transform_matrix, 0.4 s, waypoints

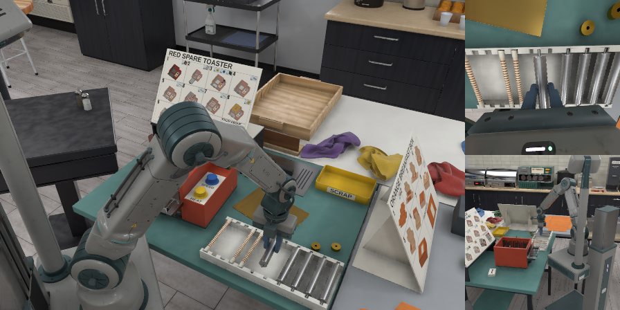R 499 21 75, -1 1 -100, 70 -72 -1, 23. Base. Camera 136 -634 913, 28 77 -58, 94 -35 0
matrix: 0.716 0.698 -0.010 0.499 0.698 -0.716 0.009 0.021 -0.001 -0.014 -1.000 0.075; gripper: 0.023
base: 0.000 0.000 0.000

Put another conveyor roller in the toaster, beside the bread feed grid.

matrix: 0.484 0.872 -0.064 0.447 0.875 -0.483 0.033 0.095 -0.002 -0.072 -0.997 0.120; gripper: 0.015
